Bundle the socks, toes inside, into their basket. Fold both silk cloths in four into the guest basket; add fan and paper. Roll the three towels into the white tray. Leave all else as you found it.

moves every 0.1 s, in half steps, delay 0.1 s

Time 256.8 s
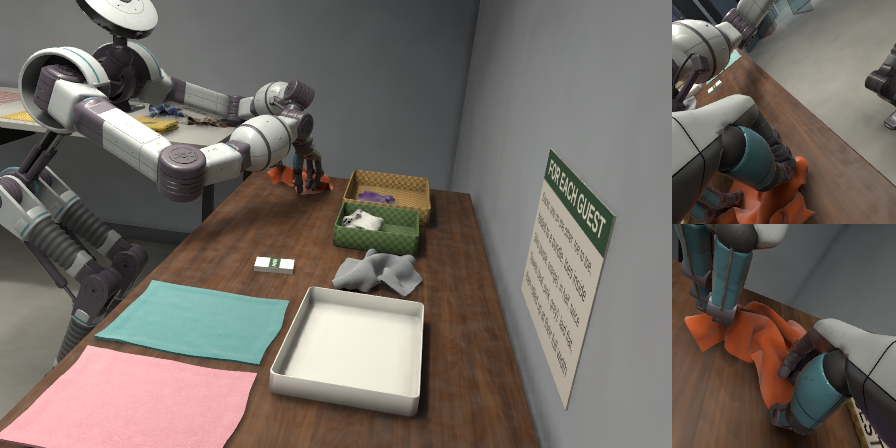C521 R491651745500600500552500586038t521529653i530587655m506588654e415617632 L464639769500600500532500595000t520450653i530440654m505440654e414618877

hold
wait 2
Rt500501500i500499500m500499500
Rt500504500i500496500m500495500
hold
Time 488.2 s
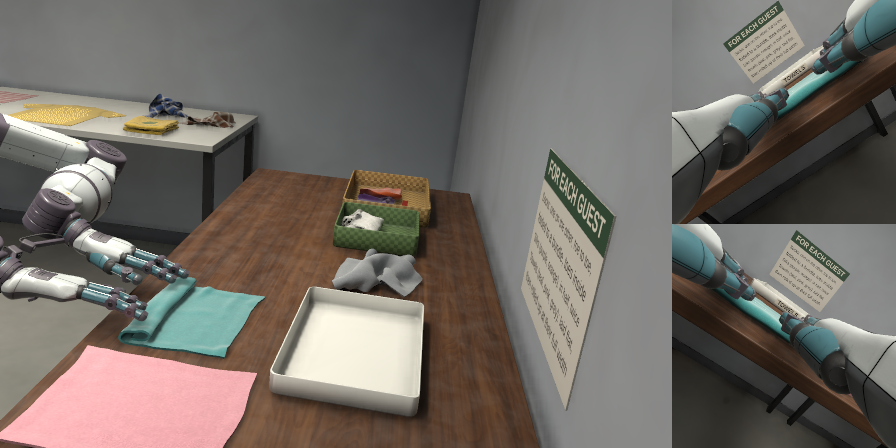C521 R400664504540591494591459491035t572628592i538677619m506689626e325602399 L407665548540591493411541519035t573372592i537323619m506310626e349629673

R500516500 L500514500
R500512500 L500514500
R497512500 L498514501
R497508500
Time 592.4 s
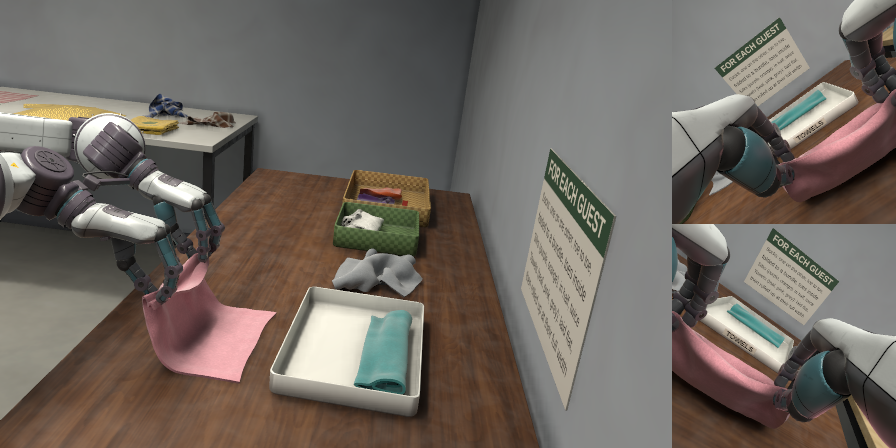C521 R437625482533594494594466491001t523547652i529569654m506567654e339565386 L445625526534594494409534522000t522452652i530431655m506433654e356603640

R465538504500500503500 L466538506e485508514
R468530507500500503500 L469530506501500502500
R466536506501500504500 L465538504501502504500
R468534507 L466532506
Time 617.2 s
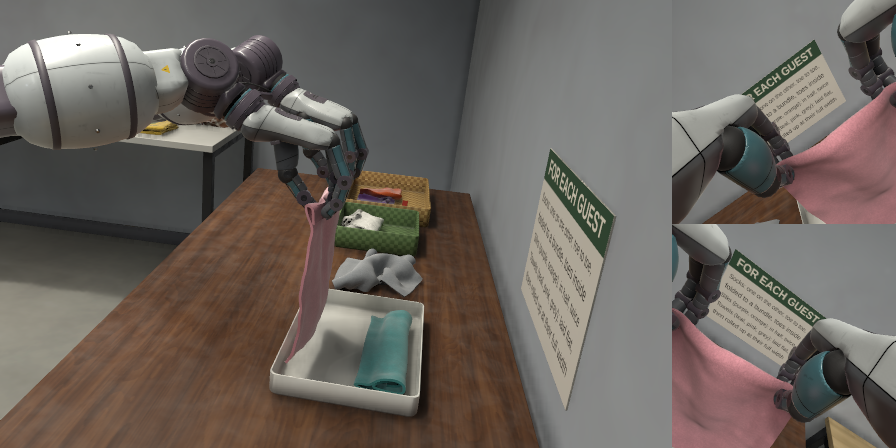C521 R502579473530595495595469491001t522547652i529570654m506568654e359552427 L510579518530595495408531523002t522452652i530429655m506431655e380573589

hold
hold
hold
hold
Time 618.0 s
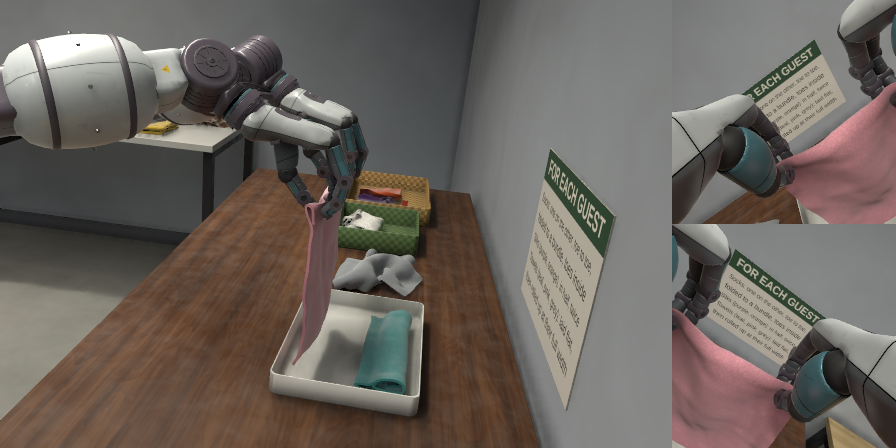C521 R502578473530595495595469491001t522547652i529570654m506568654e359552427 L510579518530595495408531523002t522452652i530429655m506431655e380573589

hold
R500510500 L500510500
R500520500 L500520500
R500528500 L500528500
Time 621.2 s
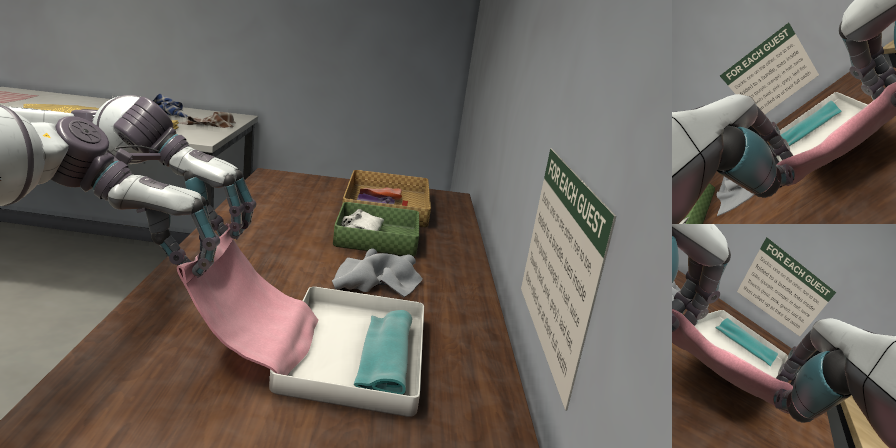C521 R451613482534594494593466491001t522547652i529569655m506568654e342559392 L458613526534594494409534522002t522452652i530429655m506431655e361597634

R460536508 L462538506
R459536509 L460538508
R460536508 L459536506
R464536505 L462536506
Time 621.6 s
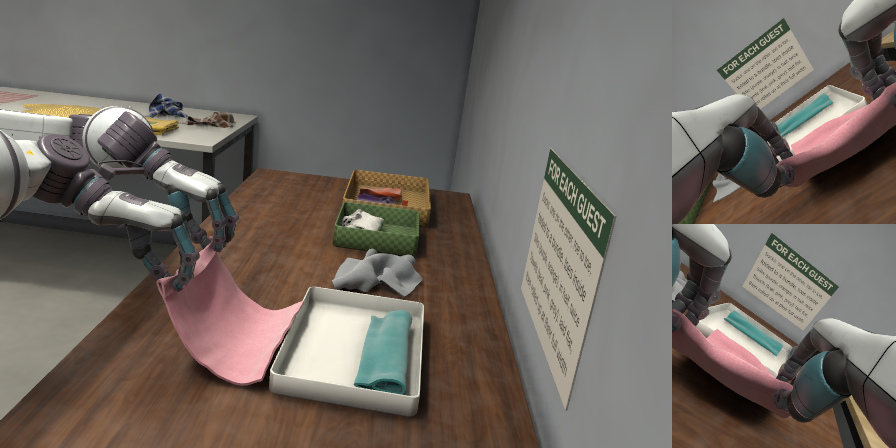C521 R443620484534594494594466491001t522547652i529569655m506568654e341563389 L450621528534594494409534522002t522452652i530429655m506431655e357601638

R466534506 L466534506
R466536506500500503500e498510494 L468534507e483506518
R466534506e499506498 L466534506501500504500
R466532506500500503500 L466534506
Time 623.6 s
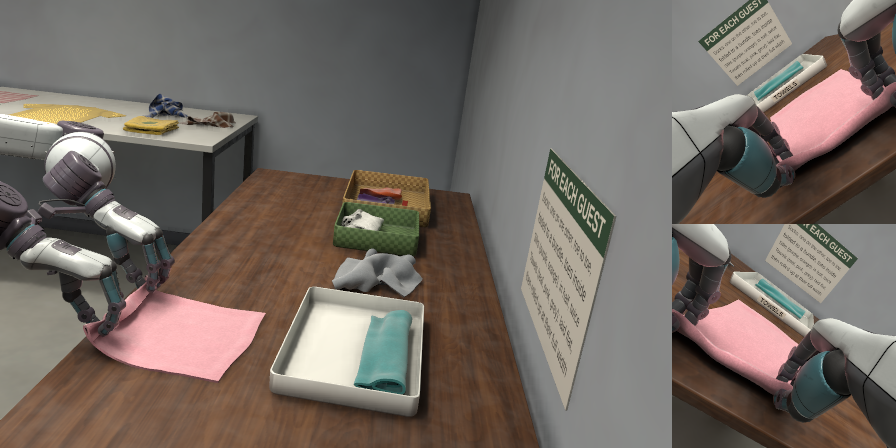C521 R411645489525597496596475491001t522547652i529569655m506568654e339575385 L418646533524597496406525523002t522452652i530429655m506431655e343609651

R475504504501500504500 L475502504
R475504504 L476502505501500504500e493492510
R476502505500500503500 L476504505e494492509
R484502502500500503500 L484502502
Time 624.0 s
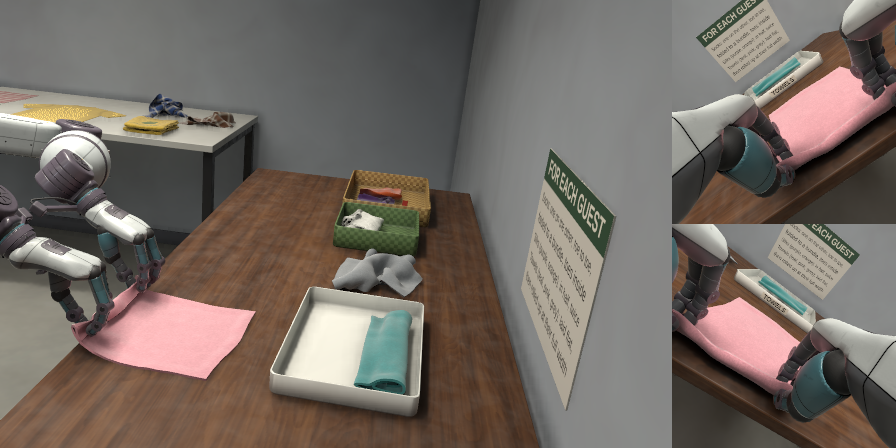C521 R406646490523597496597477491001t522547652i529569655m505568654e339574385 L413647534522597496405522523002t522452652i530429655m506431655e341608653

hold
Lm500505498
hold
hold
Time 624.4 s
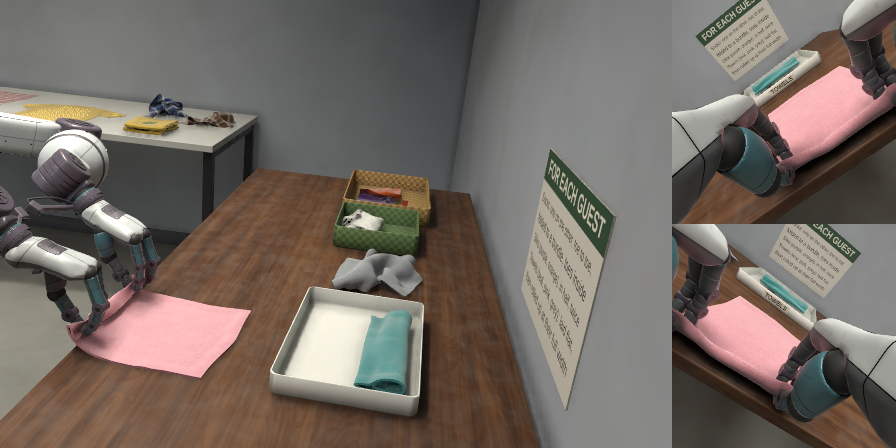C521 R405646490522598496597478490001t522547652i529569654m505568654e339574385 L412647534522598496405522523002t522453652i530429655m505431655e341608653

R507496500503500510500 L507496500503500510500
R516494498503500520500 L516494498503500520500
R521492494505500526500 L520490497505500526500
R519494495505500526500e502482506 L519492495503500528500m501505498
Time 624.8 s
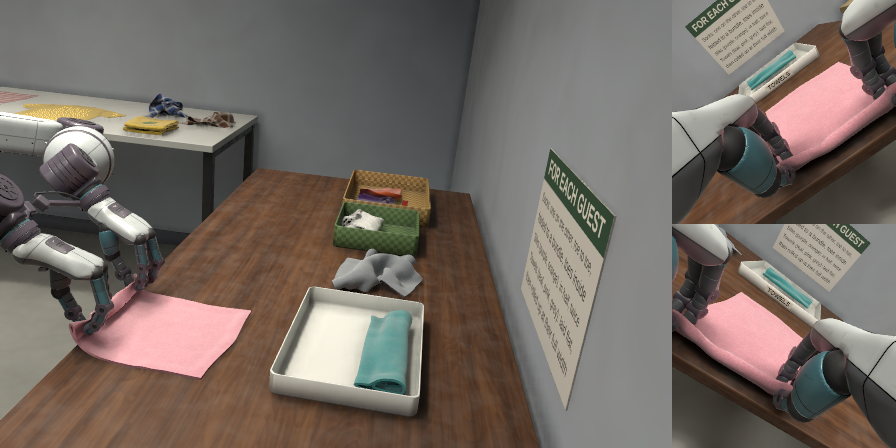C521 R407645490510599498599489490001t522547652i529569654m505568654e339573385 L414646534511599498403511523002t522453652i530430655m505431655e345606650

R518494497505500524500e502480506 L516494498502500526500
R514496499504500522500e504492505 L514498499503500523500i500509497
R513500497506500521500e502496503 L514500499501500522500
R515502496507500522500 L515502496501502522500
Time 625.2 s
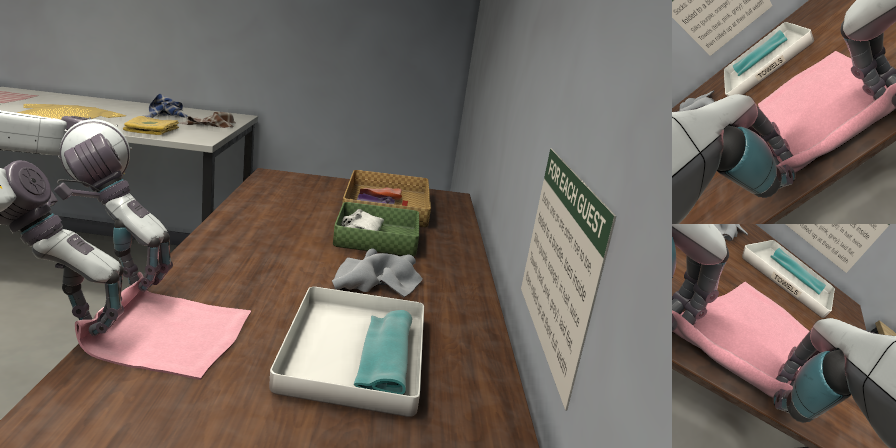C521 R409645490494600502599506490001t522547652i529569654m506568654e340571386 L417645534493600500403494524002t523453653i530430655m506432655e350604646

R516500495506500521500 L516500498501500522500t500489496
R515502496507498520500 L513502497500500520500
R512506496506498518500 L513504497501500517500
R512506496505500516500 L512506499499500516500
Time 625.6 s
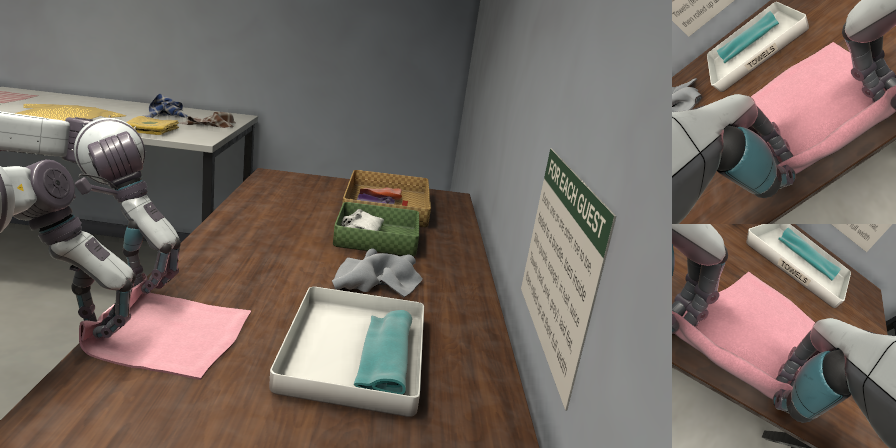C521 R412645489480598506598520491001t522546652i529568654m506568654e340571387 L419646533479598501405480524002t523454653i530431654m506432654e354604641

R509506498505500514500 L512506499501500514500
R509508498505500514500 L511508501501502514500
R509508498505500514500 L510508500501502514500e513494485
R510506497505500514500 L509506498498500514500
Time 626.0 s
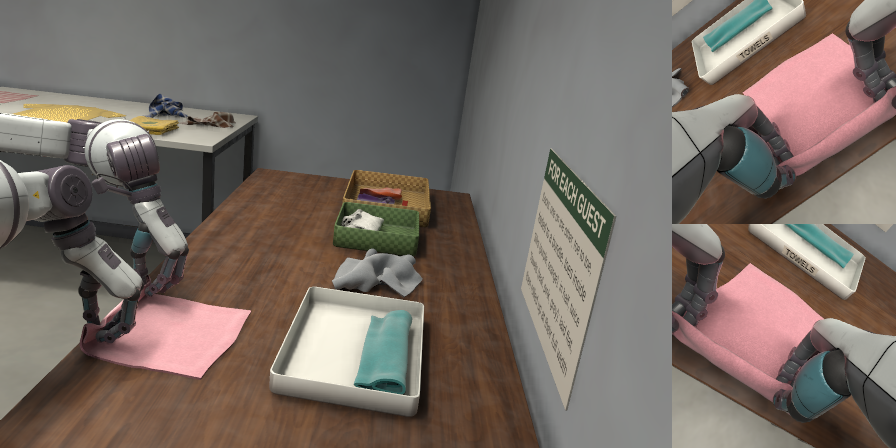C521 R413646489470595510595530492001t522546652i529568654m506567654e342573388 L421647533469595501408470524002t523454653i530431654m506432654e356604638

R509506498504500512500 L509506498500500513500
R506508498504500509500 L507508500499500511500
R504510499504498509500 L504508499500500510500
R505508496503498508500 L503506500499500508500
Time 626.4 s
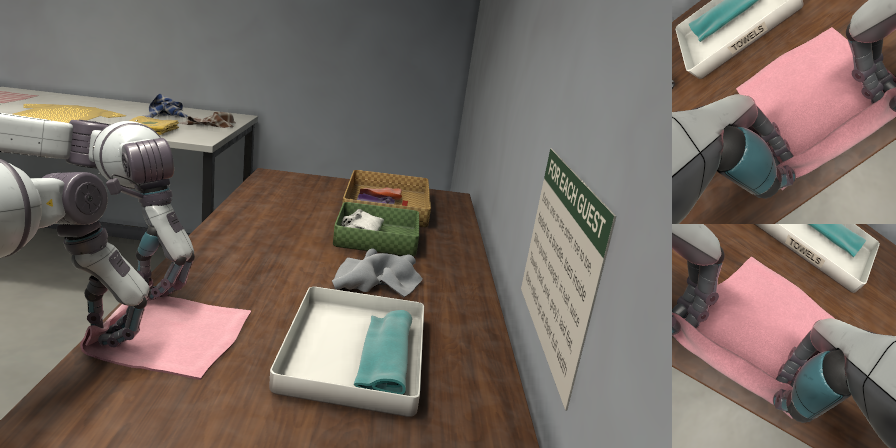C521 R414648488463592513592538494001t522546653i529568654m506567654e342575389 L422649533461592501411462525002t523454653i530431654m506433654e358604635

R504504499502500506500 L503504500499502506500
L503502500
hold
hold
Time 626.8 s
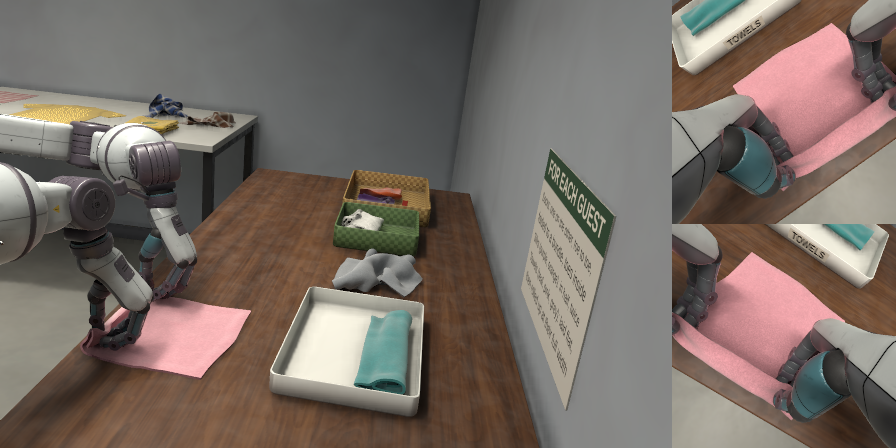C521 R415648488461591513591540494001t522546653i529568654m506567654e343576390 L422649533459591501412460525002t523454653i530431654m506433654e358604635

hold
R500498500497500490500e495490494 L500498500500498490500
R500496500495500481500t500506498i500497499m500502500 L500498500498498481500t500494498i500503498m500499499
R498494501493502475500t500495500i500507500m500509501 L498496501499498476500t499504500i500494500m500491500
R500494500493502475500t500488501i500513501m500514501 L500494500499498476500t499511500i500488500m500486500
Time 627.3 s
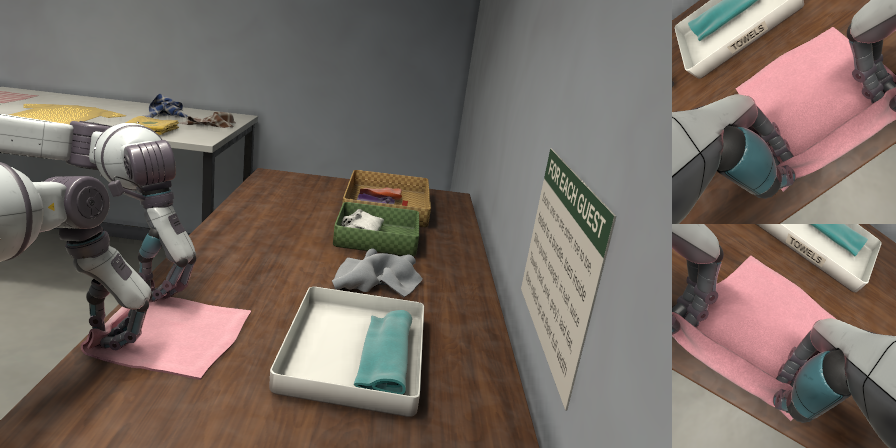C521 R415648488469594511594532493002t522546653i530569654m505569654e342574388 L422649533466594500409468525003t523454653i530430654m506431654e356605638

R503498500493502478500t500487501i500514500m500513501e496486498 L504496499499498476500t499513501i500488501m500487501
R507498500493500480500m500507500 L506498498500500477500m500492500
R508496501493500478500t500496500i500503500 L509498498500500477500
R507498500493500478500t500499500 L507500500499500478500t500501500
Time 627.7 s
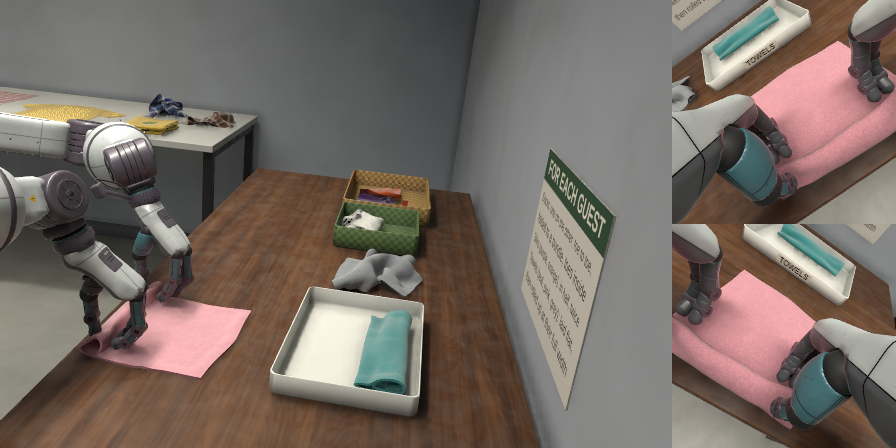C521 R416647488482598507598518491028t522534653i530582654m505582655e341572387 L424648532481598499405482524027t521465653i530418655m506418655e354604640

R509498498493500480500 L509498498500500480500
R509496498492500483500 L509496498501498482500m500501500
R508496501493500485500 L508496497501500482500
R508496501495500484500 L508496497501500482500
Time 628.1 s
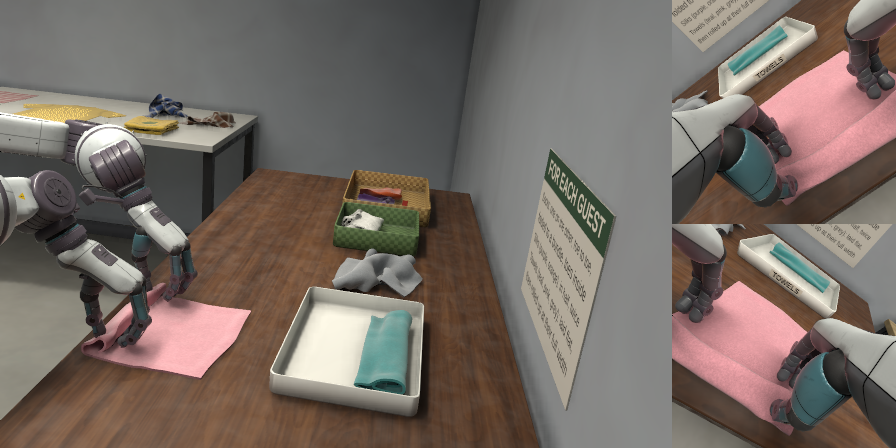C521 R419647487497600501600503490029t522533653i530582655m505582654e341572387 L426647532497600499403497523029t522466653i530418655m506417654e352606642

R509496498496500488500 L506498498500500487500
R509498498497500490500e501496502 L509500498498500491500
R509500498 L510500500500500493500e500500503
R507502500498500494500 L510500500500500493500e500496503
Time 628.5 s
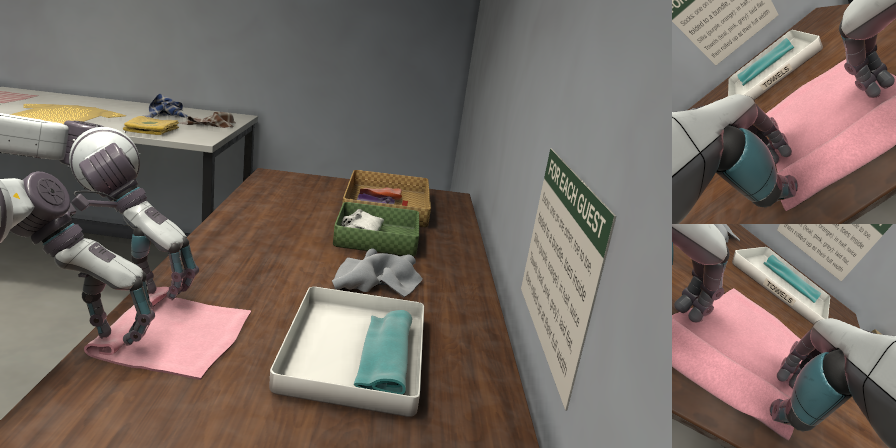C521 R421646487505600499599495490029t522533653i530582655m505582654e341572387 L428647532505600499403505524028t522466653i530418655m506418654e351607643

R509498498500500493500 L509498498500500493500
R507498500500500493500 L506500498498500494500
R504500499 L504500499
L503500500
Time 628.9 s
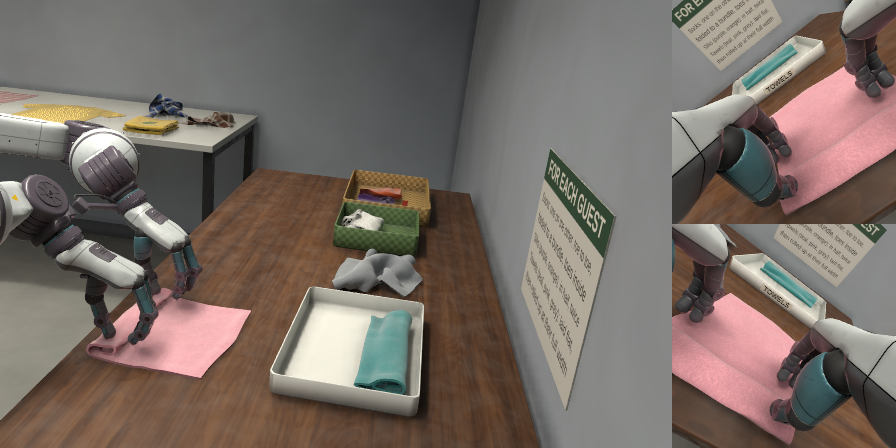C521 R423646487510599498599490490029t522533653i530582655m505582654e341572388 L430647531510600498403510524028t522466653i530418655m506418654e351607643

hold
hold
R499490498i500501500m500501500 L499490498t500501500m500499500
R500480497499500498500 L499480498500500497500
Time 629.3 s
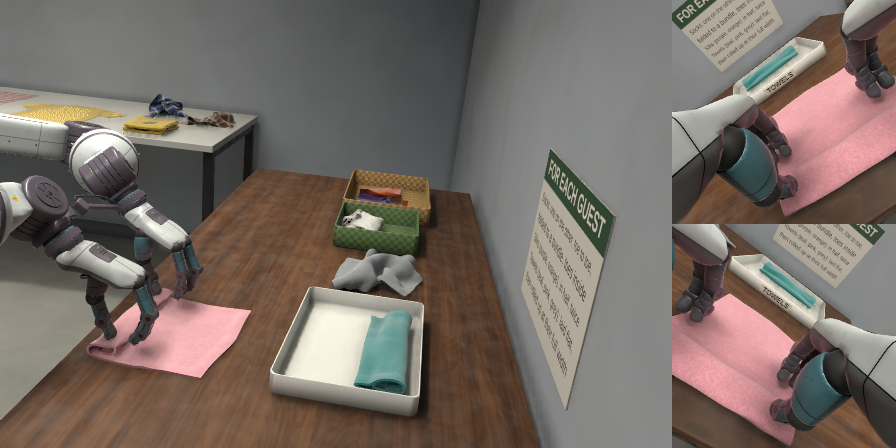C521 R423646487510599498599490490029t522533653i530582655m505582654e341573388 L430647531510599498403510524028t522466653i530418655m506418654e351607643

R499472496499500496500 L499472496
R498476497 L498474497500500497500
R492480499500500497500 L492480499498500497500
R487486500499500496500e496486498 L486486501499500496500
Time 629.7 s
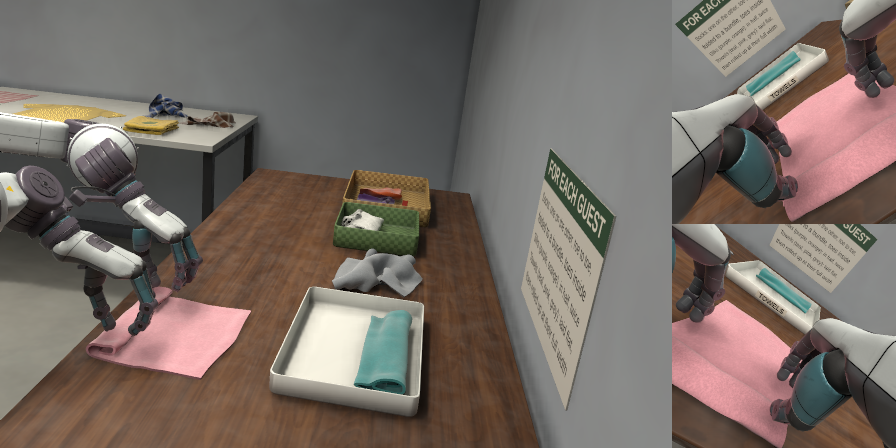C521 R423641486512599498599488490030t522533653i530583655m505583654e340571387 L430642531512599498404512524030t521467653i530418655m506417654e352605643

R482488503 L482488503499500496500
R481488505499500496500 L481488502499500496500
R475494504499500496500 L476496505499500496500
R471502505500500493500 L471502505500500493500
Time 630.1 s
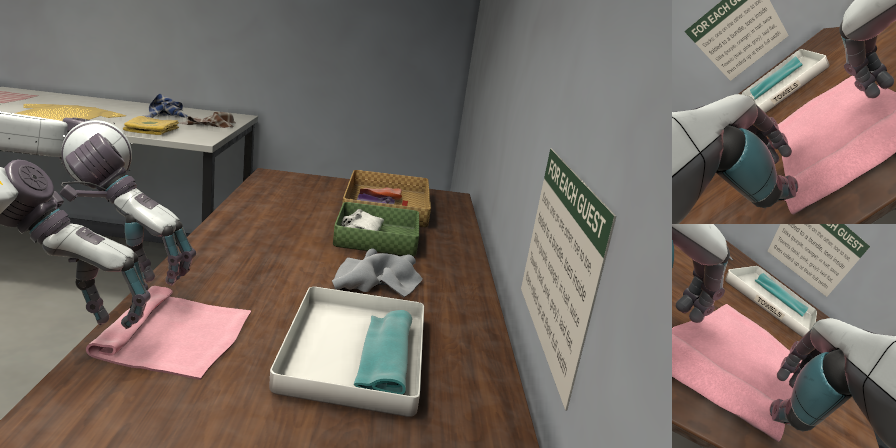C521 R418638487516599497598484490030t522533653i530583655m505583654e339569385 L426639531516599497404516524030t521467653i530418655m506417654e349605646

R468506504500500493500 L466506506500500493500
R469506506498500494500 L471504505500500493500e485500517
R481502505499500496500 L482502503e491496512
R493502500
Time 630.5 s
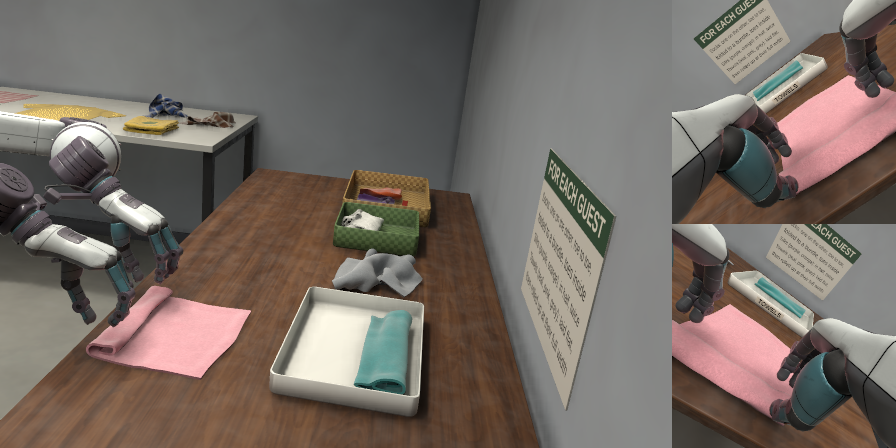C521 R413639488520598497597480491030t522533653i530583655m505583654e338570384 L421640532520598497405521523030t521467653i530418655m506417654e346606649

hold
hold
R498512501e502498503 L497512500
R494522502499500498500 L493524500499500498500
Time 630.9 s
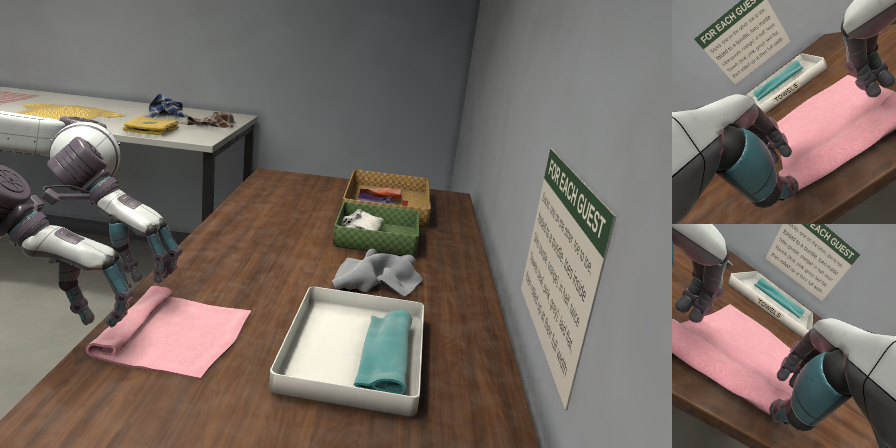C521 R413640488521598497597479491030t522533653i530583655m505583654e338571384 L420641532520598497405520523030t521467653i530418655m506417654e346606649

R494530502 L491532502
R494530502499500498500 L494530502500500497500
R496524501 L497522500500500497500
R497518500 L499516498
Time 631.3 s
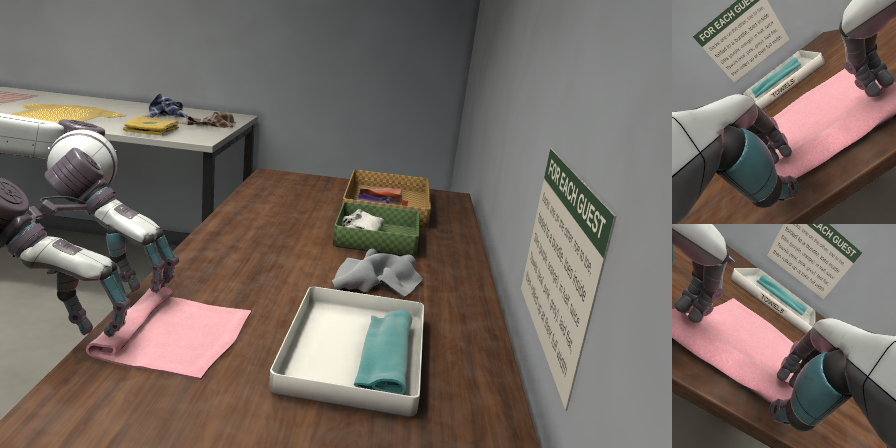C521 R412646488522598496597478491030t522533653i530583655m505583654e339574384 L419646532522598497405522523030t521467653i530418655m506417654e344609650

R500514500 L500514500
R500514500 L498516501
R500512500 L498514501
R500512500e501502502 L500512500
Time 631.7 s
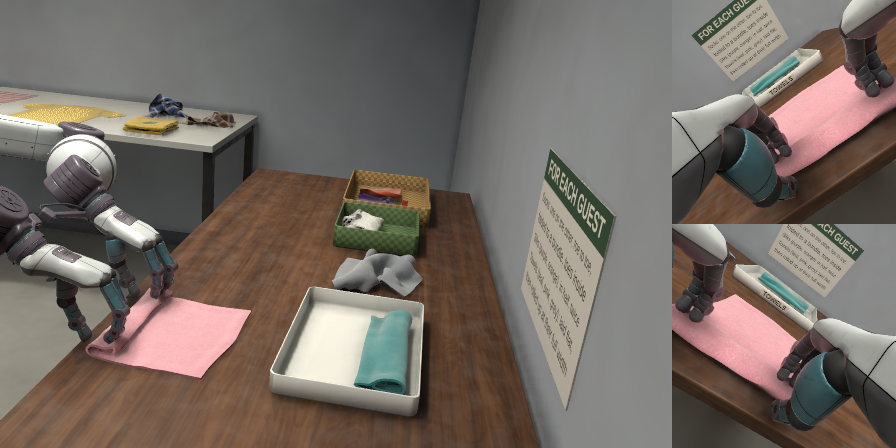C521 R411648488522598496597478491030t522533653i530583655m505583654e339576385 L419649532522597497405522523030t521467653i530417655m506417654e344610650

R500508500e501498502 L500508500
hold
hold
R500502500t500499500
Li499499499
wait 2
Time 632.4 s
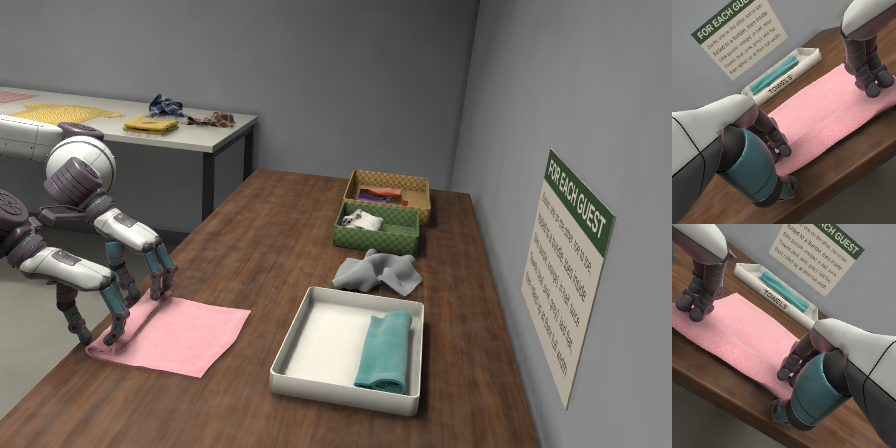C521 R411649488522598496597478491030t522533653i530583655m505583654e339576385 L419650532522597497405522523030t521467653i530417655m506417654e343610650

Rt499499500 Lm500499501
R500504500
Lt500501501
hold
R502502499t500498500
Rt500502500i500496500m500497500 Lt500498500i500502501m500504500
Rt500504500i500494500m500495500 Lt500494500i500503501m500506500
Li500504500m500506499
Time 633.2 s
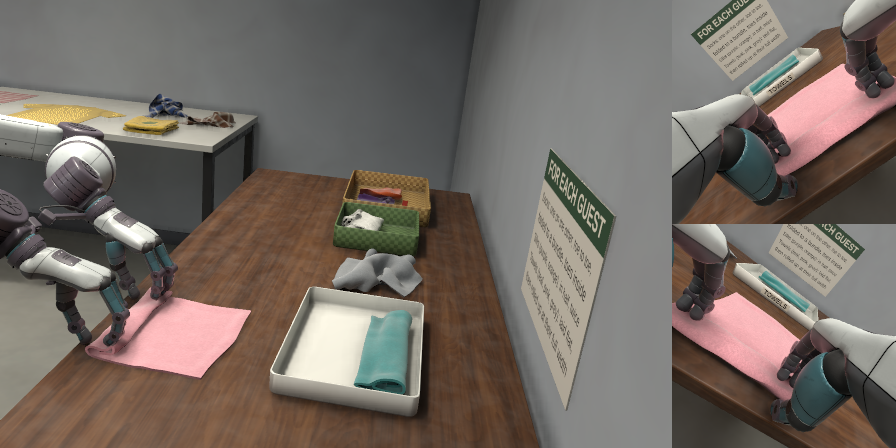C521 R411649488522598496597478491028t521534653i530582655m505582654e339576385 L419650532522598497405522523028t521466654i529417655m506418655e343610650

Rt500504500i500494500m500495500 Lt500495500i500507500m500506500
Rt500503500i500494500m500495500 Lt500495500i501507500m500506500
Rt500503500i500494499m500495500 Lt500495500m500505500
Rt500503500i500493499m500495500 Lt500495499i500507499m500506499
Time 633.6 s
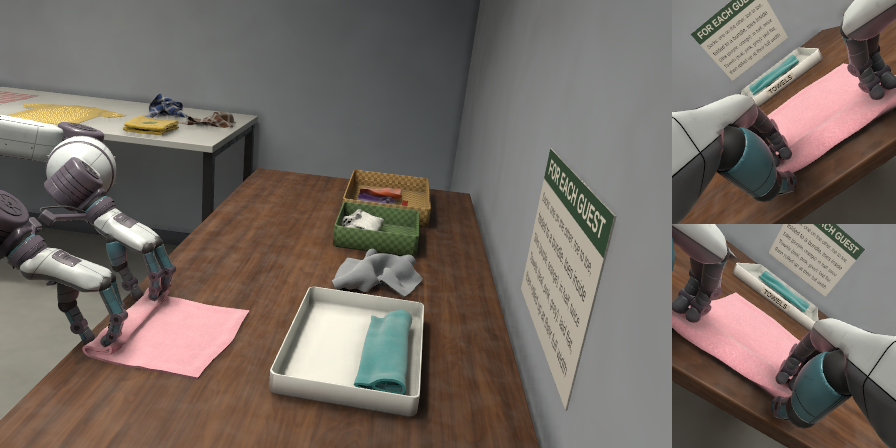C521 R411650488522598496597478491018t522538653i530576655m505577655e339576385 L419650532522597497405522523017t521460654i530423655m506424655e343610650

Rt500504501i500493500m500495500 Lt500495499i500507499m500506499
Rt500504500i500495500m500495500 Lt500495500i500507500m500506500
Rt500504500i500494500m500494500 Lt500497500i500505500m500505500
Rt499506499i500493499m500494499 Lt500496500i500506500m500506500
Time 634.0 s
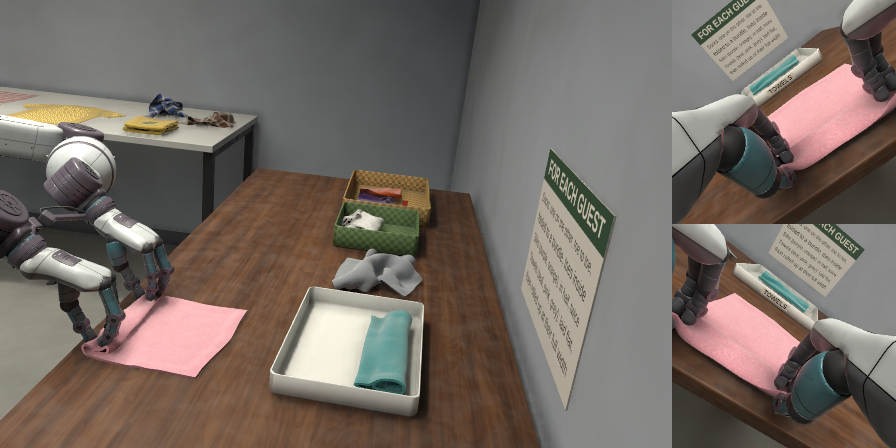C521 R411649488522598496597478491008t522542654i530570655m505571655e339576385 L419650532522597497405522523005t522455653i530429655m506429655e343610650

Rm500494500 Lt500494499i500507499m500502499
Rt500505500i500493499m500494500 Li500508499
Rt500501500i500497499m500494500 Lt500495499i500504499m500503499
Rt500505499i500495499m501498499 Lt500490497i499507497m500506498
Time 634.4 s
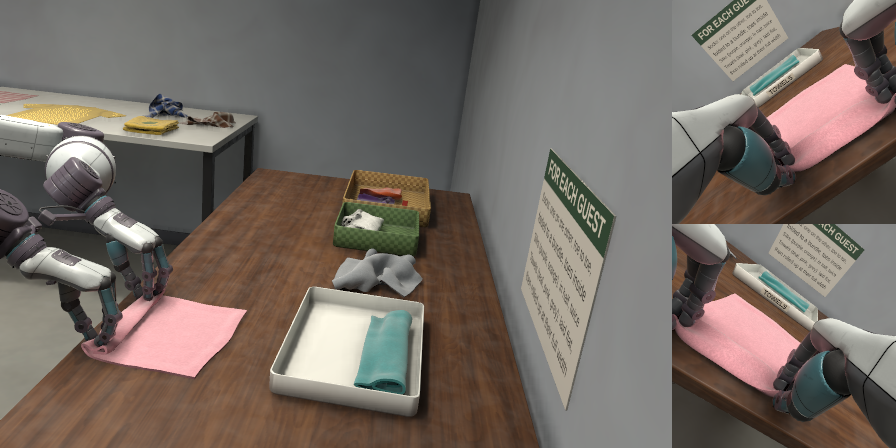C521 R411649488522598496597478491002t522544654i530566656m505566655e339576385 L419650532522597497405523523002t522455654i530433656m506431655e343610650

Rt500512497i500491497m501496498 Lt501485495i499510496m500508498
Rt501517495i499488496m501495497 Lt501482495i499510496m501507498
Rt501518494i499488495 Lt502482494
Ri499487495m500494497 Lt502481494m500504498
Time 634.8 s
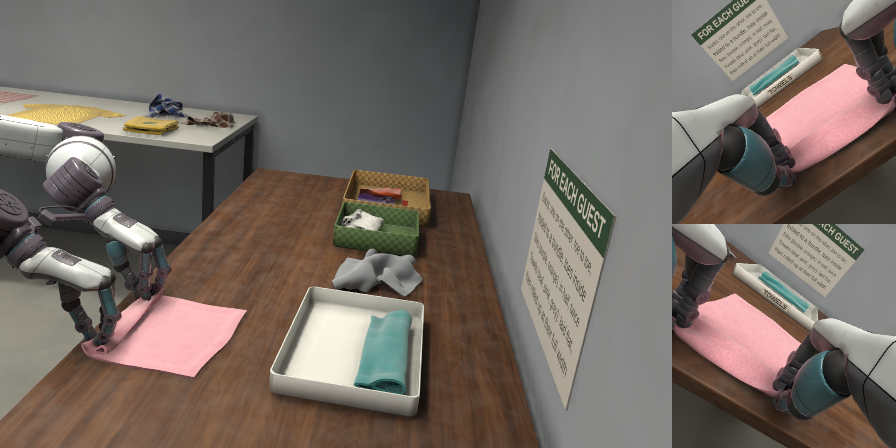C521 R411649488522598496597478491000t522544654i530565656m506564655e339576385 L419650532522597497405522523000t521456654i530437655m506437654e343610650

hold
Rt501517495
hold
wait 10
R504498499500500507500 L504498499500500507500
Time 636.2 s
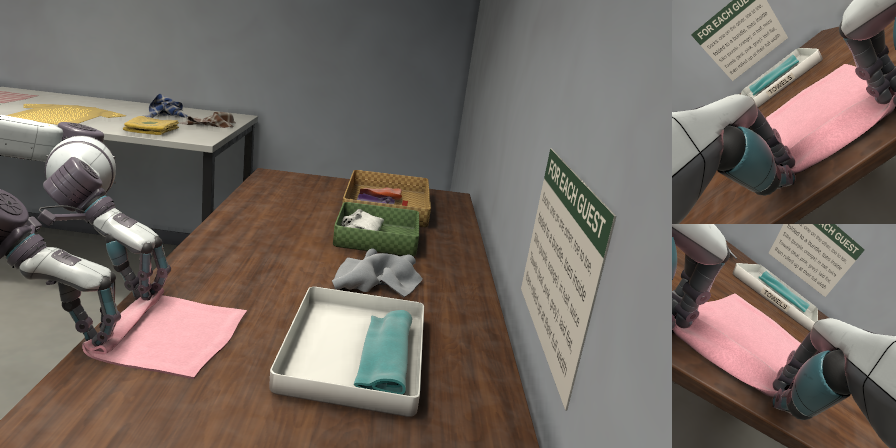C521 R411649488522598496597478491000t522545654i530565656m505563654e339576385 L419650532522597497405522523000t521456654i530437655m505437653e343610650

R506492498501500514500 L507492500502500516500
R509488498505500519500 L507488500503500520500
R507488500505500519500m501496498 L507486500503500520500m501503499e522476486
R509486498503500518500 L507486500502500519500
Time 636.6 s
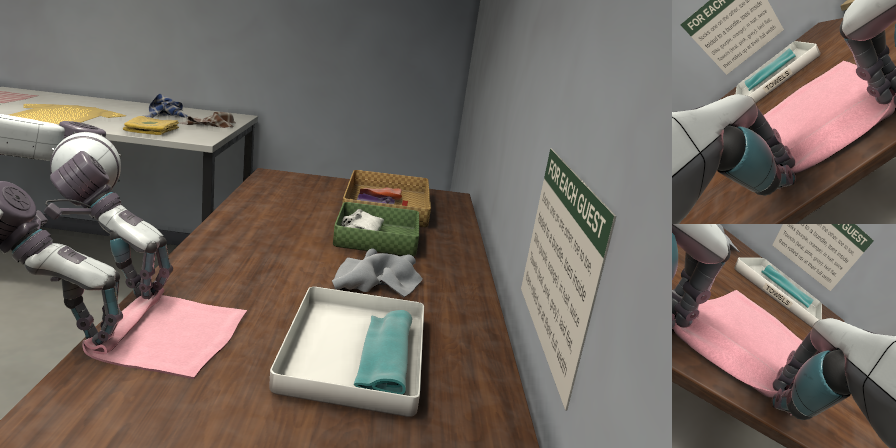C521 R412648488512599498599488490000t522545654i530565656m505562654e339573385 L419648532512599498404512524000t521456654i530437655m505438653e347607648

R509486498503500518500e502478506 L509484498502500516500i500509496
R510488497505500516500 L510488497502500516500
R509488498505500516500 L512488499501500517500
R510490497505500516500 L512492499501500517500
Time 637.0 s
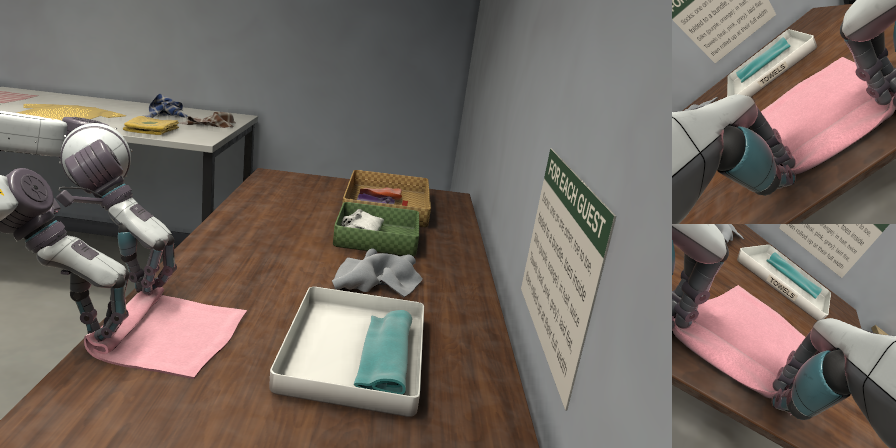C521 R413645488500600501600500490000t522544654i530565656m506562654e339570386 L421646532500600500403500524000t521456654i530437655m506438653e350604645

R510490497504500515500 L510488497501500514500
R506494498 L506492498500500510500
R503496500
R500498500500500500500
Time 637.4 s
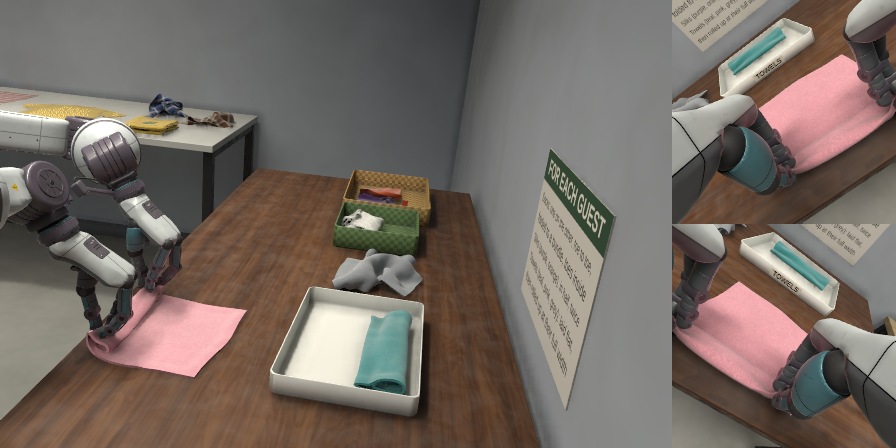C521 R414644487492600503599508490000t522544654i530565656m506562654e340570386 L422644532491600500403491524000t521456654i530438655m506439653e353603642

hold
hold
hold
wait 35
R507496500503500508500 L507496500500500507500e513504490
